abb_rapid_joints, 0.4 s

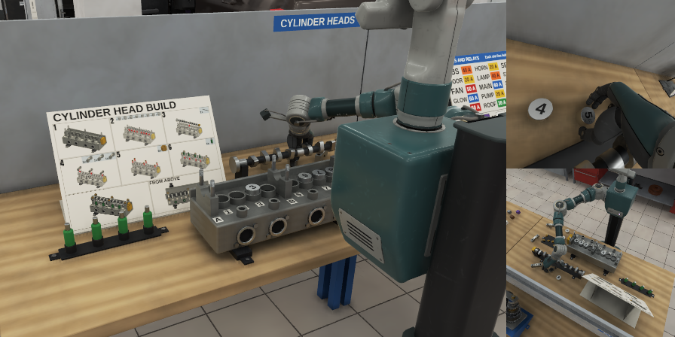R joints 87 32 -103 68 -125 69 -93, 718 -219 27, 1 1 -100, 77 -64 0, 46, tips 15 16 124, 23 77 125, 6 77 126, -10 40 66, -21 39 59. Torso joints 670. Base. Camera -462 587 640, 79 -44 -42, -48 -88 3
MoveAbsJ [87.3,31.9,-102.8,67.8,-125.2,69.5,-92.5], vmax, fine, tool0;
g_MoveTo 45.9;
Set_thumb [15.2,16.1,124.2];
Set_index [23.5,77.2,125.3];
Set_middle [5.9,76.8,125.5];
Set_ring [-9.9,40.3,66.0];
Set_little [-21.4,38.7,59.1];
Set_torso [669.5];
Set_base [0.0,0.0,0.0];

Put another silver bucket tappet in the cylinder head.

MoveAbsJ [87.1,31.7,-102.9,67.4,-125.3,69.3,-92.4], vmax, fine, tool0;
g_MoveTo 45.7;
Set_thumb [15.3,16.0,124.3];
Set_middle [5.9,77.0,125.6];
Set_ring [-9.9,40.4,66.2];
Set_little [-20.4,38.5,58.8];
